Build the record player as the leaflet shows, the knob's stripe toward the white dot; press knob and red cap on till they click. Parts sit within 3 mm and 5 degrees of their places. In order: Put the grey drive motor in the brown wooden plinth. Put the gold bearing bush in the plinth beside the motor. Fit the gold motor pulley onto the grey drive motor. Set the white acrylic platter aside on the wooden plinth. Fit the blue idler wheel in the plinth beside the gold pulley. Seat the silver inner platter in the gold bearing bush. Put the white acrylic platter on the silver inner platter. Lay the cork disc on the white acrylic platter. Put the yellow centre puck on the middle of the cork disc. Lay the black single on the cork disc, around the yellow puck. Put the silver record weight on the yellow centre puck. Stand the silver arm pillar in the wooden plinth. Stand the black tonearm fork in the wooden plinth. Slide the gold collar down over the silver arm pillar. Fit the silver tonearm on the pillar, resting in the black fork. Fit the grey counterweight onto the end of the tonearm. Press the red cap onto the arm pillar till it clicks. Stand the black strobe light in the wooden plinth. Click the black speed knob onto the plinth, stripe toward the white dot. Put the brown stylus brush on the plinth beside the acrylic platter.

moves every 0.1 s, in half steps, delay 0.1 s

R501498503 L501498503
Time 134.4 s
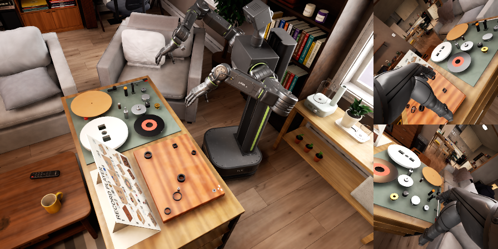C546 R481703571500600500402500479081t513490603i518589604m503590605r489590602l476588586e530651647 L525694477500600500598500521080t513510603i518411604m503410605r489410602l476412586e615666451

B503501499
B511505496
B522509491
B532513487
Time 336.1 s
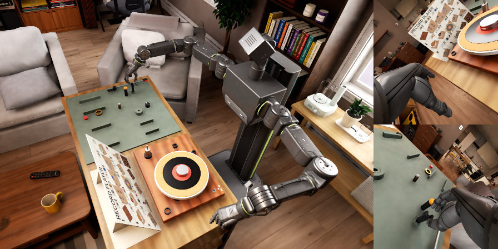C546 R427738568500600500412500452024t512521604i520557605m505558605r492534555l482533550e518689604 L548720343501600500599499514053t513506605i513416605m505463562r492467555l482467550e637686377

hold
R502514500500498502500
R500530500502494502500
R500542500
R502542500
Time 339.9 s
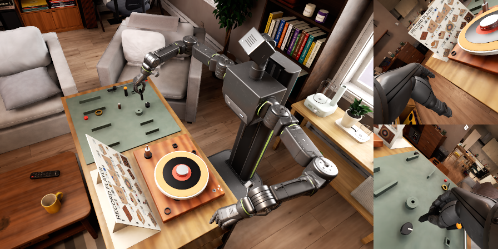C546 R447733535507600498412505453008t512529604i520549605m506549605r492535547l482535542e516689602 L548720343501600500599499514053t513506605i513416605m505463562r492467555l482467550e637686377

R574492381496502491500e455490455
R574490383498502491500
R574490381498502491500
R574490381498502491500
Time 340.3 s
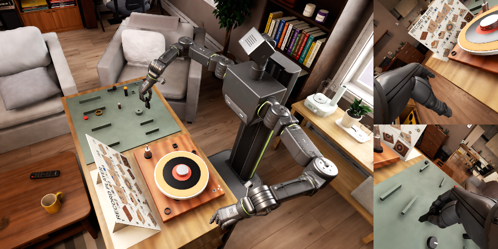C546 R459731515512599496412509454008t512529604i520549605m506549605r492535547l482535542e509687596 L548720343501600500599499514053t513506605i513416605m505463562r492467555l482467550e637687377

R574490381496504491500
R574490383496504491500e444486411
R576490384496502491500e447476406
R576490382496502491500e452458397
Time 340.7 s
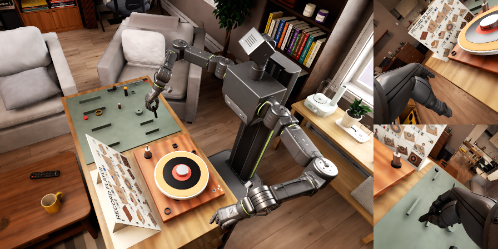C546 R471730496517598495411513455008t512529604i520549605m506549605r492535547l482535542e499686584 L548720343501600500599499514053t513506605i513416605m505463562r492467555l482467550e637687377

R576490382496502491500e458442386
R574490383498502491500e466434378
R574490383498502491500e476428378
R571494387498504491500e483448375
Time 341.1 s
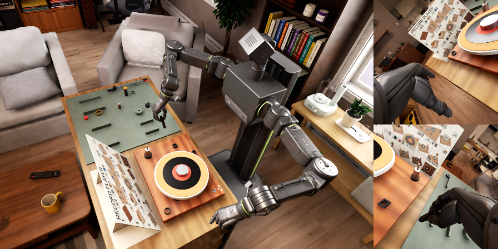C546 R483728476522597493412517456008t512529604i520549605m506549605r492535547l482535542e492678566 L548720343501600500599499514053t513506605i513416605m505463562r492467555l482467550e637686377

R567496392496504491500e491466379
R557508412
R540524441
R523530470
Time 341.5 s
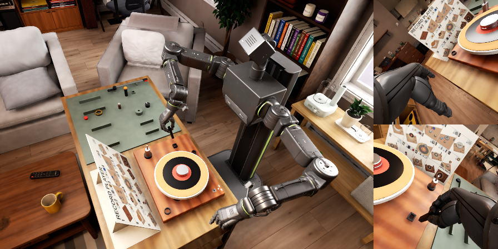C546 R494728458526596492412521458008t512529604i520549605m506549605r492535547l482535542e490671547 L548720343501600500599499514053t513506605i513416605m505463562r492467555l482467550e637687377

R510524490
hold
hold
hold
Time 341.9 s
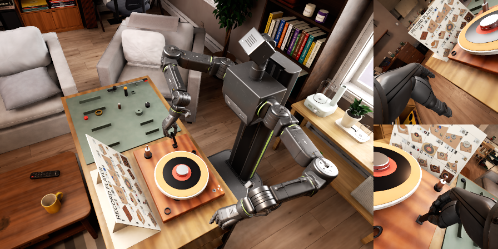C546 R497732454527596492412521458008t512529604i520549605m506549605r492535547l482535542e489673542 L548720343501600500599499514053t513506605i513416605m505463562r492467555l482467550e637687377

hold
R500498502
hold
R500502502
R500506502
R500508502
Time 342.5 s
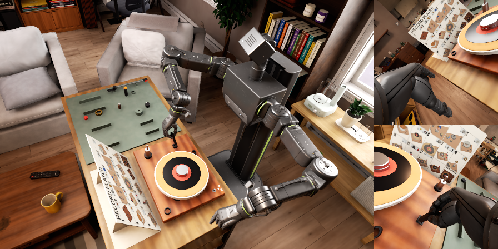C546 R497732454527596491412521458008t512529604i520549605m506549605r492535547l482535542e489673542 L548720343501600500599499514053t513506605i513416605m505463562r492467555l482467550e637687377

R500508502502502500500
R499508504
R499510504
hold
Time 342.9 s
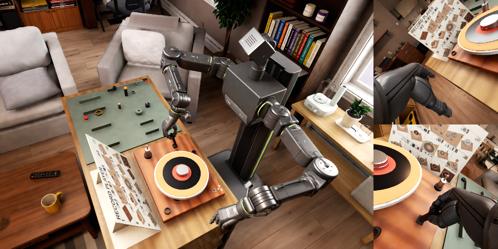C546 R496734454527596492411521459008t512529604i520549605m506549605r492535547l482535542e489674541 L548720343501600500599499514053t513506605i513416605m505463562r492467555l482467550e637687377

R497504503
R495500503
R495500505
R495500505
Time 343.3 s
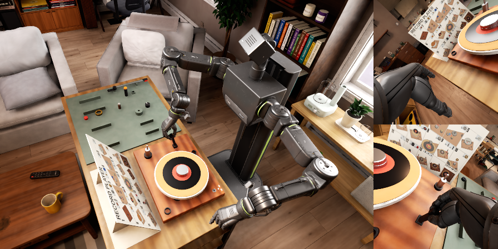C546 R496735454527596492411521459008t512529604i520549605m506549605r492535547l482535542e489675541 L548720343501600500599499514053t513506605i513416605m505463562r492467555l482467550e637687377

R497500505500500502500
R502498502501500506500e504484493
R508496500503500513500e506472481
R513496497506500520500e509462467
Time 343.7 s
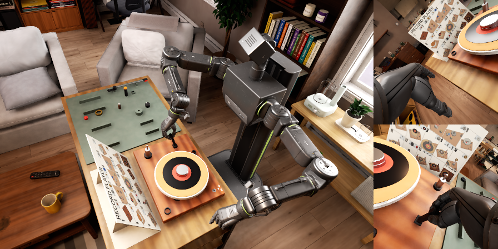C546 R495735454525596492411520459008t512529604i520549605m506549605r492535547l482535542e489674542 L548720343501600500599499514053t513506605i513416605m505463562r492467555l482467550e637687377

R517496498507500524500e513456460
R519496496508500526500e520446449
R519496498508500526500e524442448
R517498498508500526500e527446445
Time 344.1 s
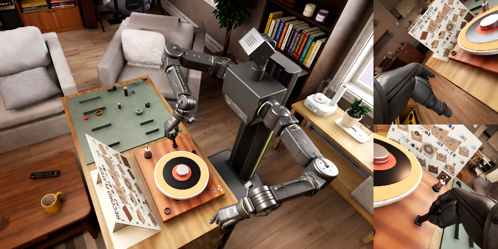C546 R498735454512599496409510459008t512529604i520549605m506549605r492535547l482535542e491667536 L548720343501600500599499514053t513506605i513416605m505463562r492467555l482467550e637687377

R515498497507500524500e526456450
R513498499506500520500e522466458
Re519472469
R503500503503500505500
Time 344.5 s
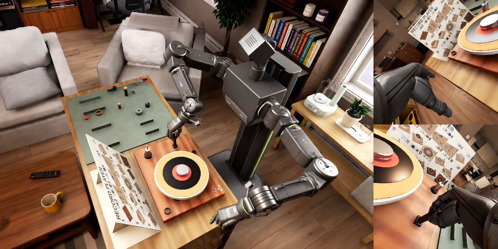C546 R499734453500600500409500459008t512529604i520549605m506549605r492535547l482535542e495659528 L548720343501600500599499514053t513506605i513416605m505463562r492467555l482467550e637687377

R502500502e513480487
R502502502e511482488
R503504503
R504506501
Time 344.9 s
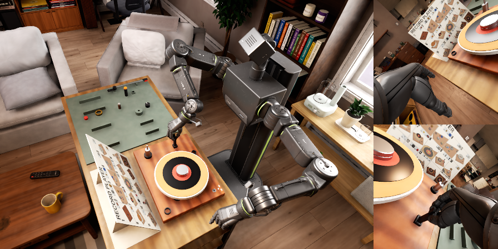C546 R500735453499600501409499459008t512529604i520548605m506549605r492535547l482535542e497656525 L548720343501600500599499514053t513506605i513416605m505463562r492467555l482467550e637687377

R503508503
R504510501
R504510501
R504508501
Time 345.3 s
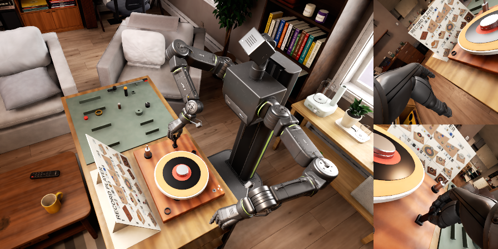C546 R500736453499600501409499459008t512529604i520549605m506549605r492535547l482535542e498656524 L548720343501600500599499514053t513506605i513416605m505463562r492467555l482467550e637686377

hold
R502502502
hold
hold
hold
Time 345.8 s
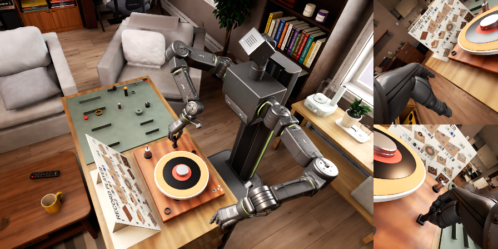C546 R500737453499600501409499459008t512529604i520548605m506549605r492535547l482535542e497656524 L548720343501600500599499514053t513506605i513416605m505463562r492467555l482467550e637686377

hold
hold
R501500504
R501500506
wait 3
Rt501510497r500501500
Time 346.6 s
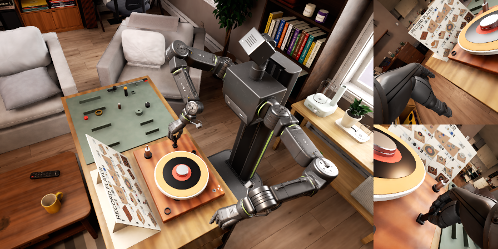C546 R500737453498600501409499459008t512529604i520549605m506549605r492535547l482535542e497656524 L548720343501600500599499514053t513506605i513416605m505463562r492467555l482467550e637686377

Rt500505499i499498499m500498499
Rt500499500i500501500m500501500r500499500
Rt500499500r500499500
Rt500498500i500502500m500502500
Rt500498500i500502500m500502500
Rt500496500i500504500m500504500
Ri500505500m500505500r500500502l501498502
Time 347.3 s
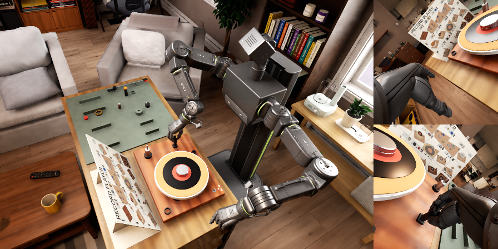C546 R500738453499600501409499459014t512526605i520551605m506552605r492535547l482535542e497657524 L548720343501600500599499514053t513506605i513416605m505463562r492467555l482467550e637686377

Rr500499505l500498504
Rr500499504
Rl500499505
R500484502r500501503
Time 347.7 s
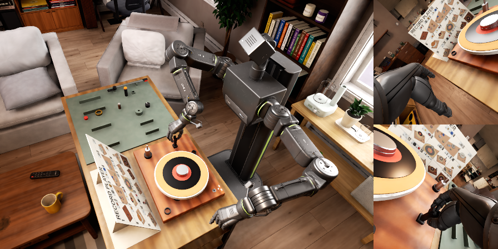C546 R500738453499600501409499459021t512523605i520556605m506556605r492534551l482533546e497657524 L548720343501600500599499514053t513506605i513416605m505463562r492467555l482467550e637686377

R502464502r500501503l501500503
R502436502
R502416502r500500502e519454527
R501412504e525446524
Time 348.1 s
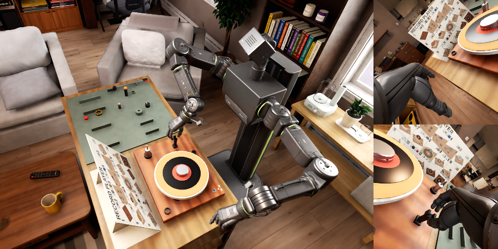C546 R500733453498600501409499459021t512523605i520556605m506556605r492534554l482533550e498654526 L548720343501600500599499514053t513506605i513416605m505463562r492467555l482467550e637686377

R502422502e533442518
R502446502e528454511
hold
hold
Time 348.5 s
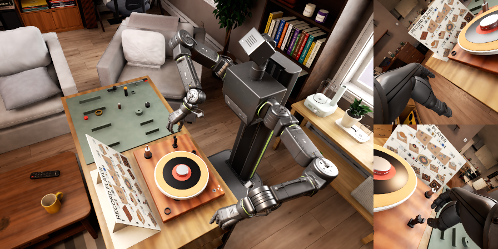C546 R500720453498600501409499459021t512523605i520556605m506556605r492534555l482533550e502646529 L548720343501600500599499514053t513506605i513416605m505463562r492467555l482467550e637687377

hold
hold
hold
B500498501
B502490505
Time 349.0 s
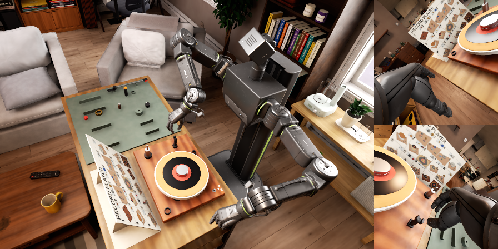C546 R500719453499600501409499459021t512523605i520556605m506556605r492534555l482533550e504644530 L548720343501600500599499514053t513506605i513416605m505463562r492467555l482467550e637687377

B505476512
B507462519
R493500511 B509450524
B511443527
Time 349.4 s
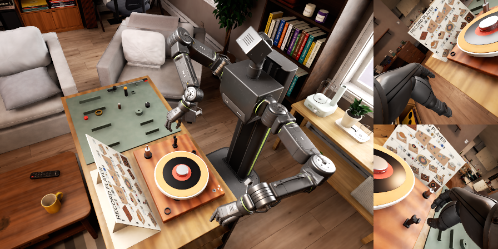C546 R498719455498600501410499457021t512523605i520556605m506556605r492534555l482533550e497644534 L548721345500600501599500517053t513506605i513416605m505463562r492467555l482467550e635687385

B512440529
B512443528
B511449525
B508460520
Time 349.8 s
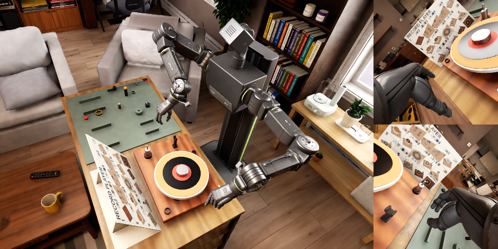C546 R484719467499600501414499449021t512523605i520556605m506556605r492534555l482533550e479644543 L544720363501600500597499525053t513506605i513416605m505463562r492467555l482467550e628687406

B505473513
hold
hold
hold
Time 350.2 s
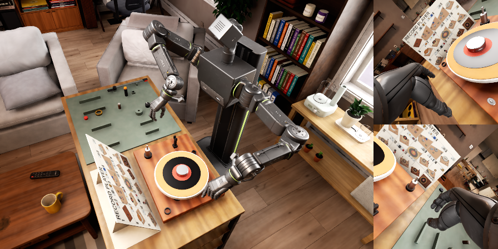C546 R477719472499600500416499446021t512523605i520556605m506556605r492534555l482533550e470644547 L541720370501600500596499529053t513506605i513416605m505463562r492467555l482467550e625687417

hold
hold
hold
hold
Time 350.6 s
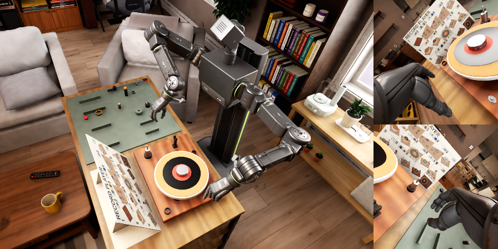C546 R479719470498600501416499446021t512523605i520556605m506556605r492534555l482533550e470644547 L543720369500600501596500529053t513506605i513416605m505463562r492467555l482467550e625687416

hold
hold
R488486508t501495500i500506500m499505500
R469478518t501489500i500511500m499511500
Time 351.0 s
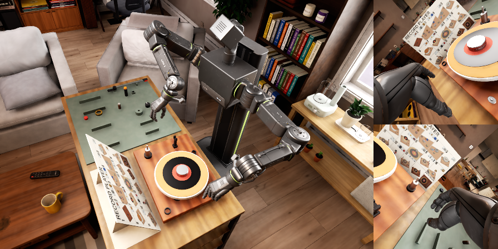C546 R478719471498600501416499446021t512523605i520556605m506556605r492534555l482533550e470644547 L542720369500600500596499529053t513506605i513416605m505463562r492467555l482467550e625687416

R437488533t500484500i500515500m500515500
R410510548500502500500t500488500i500511500
R389530557e460534575
R379538562500504500500
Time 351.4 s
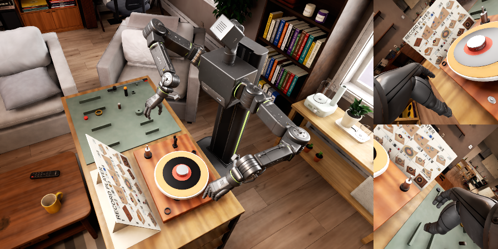C546 R470717475498600501416499446050t512508605i520570605m505571605r492534555l482533550e467645554 L542720369500600500596499529053t513506605i513416605m505463562r492467555l482467550e625687416

R376540563e457560582
R376542563498504499500e454580585
R376544565e459586583
R373544566e470578576
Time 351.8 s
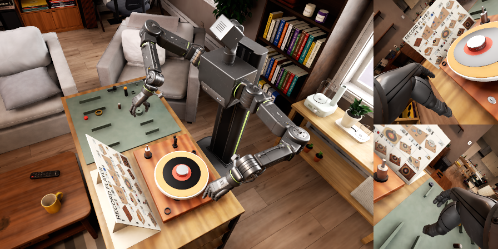C546 R451724484499600501415500447054t513506605i520572605m506572605r492534555l482533550e460654568 L542720369500600500596499529053t513506605i513416605m505463562r492467555l482467550e625687416

R373544566500502500500e478576567
R374542564e485566559
R374542564499504502500e491556546
R374542564499504502500e494546536
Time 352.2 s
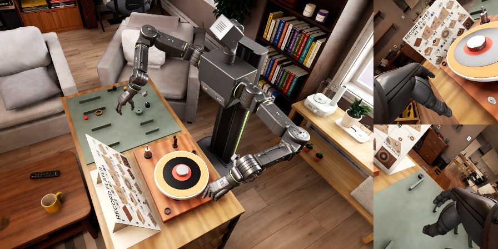C546 R433730493500600500414500448054t513506605i520572605m506572605r492534555l482533550e455667580 L542720369500600500596499529053t513506605i513416605m505463562r492467555l482467550e625687416

R374542564e497534525
R374540562e494542515
R374540562499504502500e493548508
R377542561e491550496
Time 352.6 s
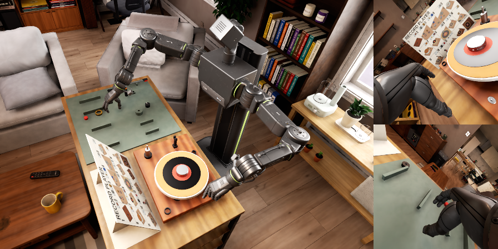C546 R409738504500600501414500450054t513506605i520572605m506572605r492534555l482533550e455673585 L542720369500600500596499529053t513506605i513416605m505463562r492467555l482467550e625687416

R382542559497504501500e491544486
R393542553
R423546538
R452548524499502502500
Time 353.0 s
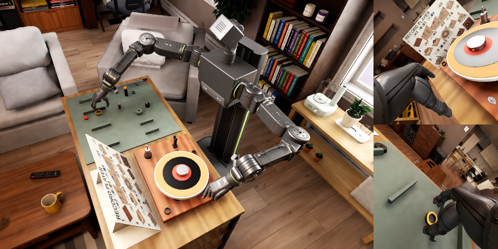C546 R392745513501600500413501451054t513506605i520572605m506572605r492534555l482533550e453681584 L542720369501600500596499529053t513506605i513416605m505463562r492467555l482467550e625687416

R479536511
hold
hold
L501498503
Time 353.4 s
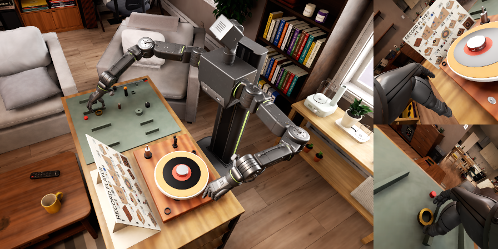C546 R384752517500600500412500452054t513506605i520572605m506572605r492534555l482533550e452685582 L542720369501600500596499529053t513506605i513416605m505463562r492467555l482467550e625687416

hold
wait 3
R503498499
hold
hold
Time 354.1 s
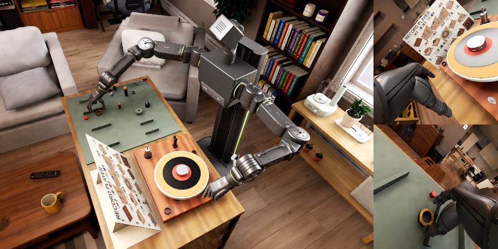C546 R384752517500600500412500452054t513506605i520572605m506572605r492534555l482533550e452685581 L542720369501600500596499529053t513506605i513416605m505463562r492467555l482467550e625687416

hold
hold
R501514503
R503528503
R503540503
